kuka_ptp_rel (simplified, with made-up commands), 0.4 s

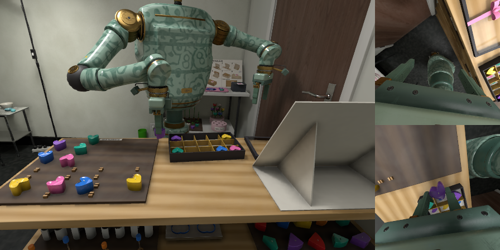R joints 35 45 -47 120 100 -128 39, 364 -227 93, 0 1 -100, -88 48 1, 38. L joints 58 66 -68 126 108 -109 113, 353 286 149, 0 -1 -100, 35 -94 0, 110. Torso joints 417. Base. Camera 985 -452 366, -82 45 -37, 47 88 2

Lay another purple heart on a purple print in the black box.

R: PTP_REL {A1 5.81, A2 -13.42, A3 -0.40, A4 -13.87, A5 -1.41, A6 -5.35, A7 -40.97}
R: GRIP(36.2)
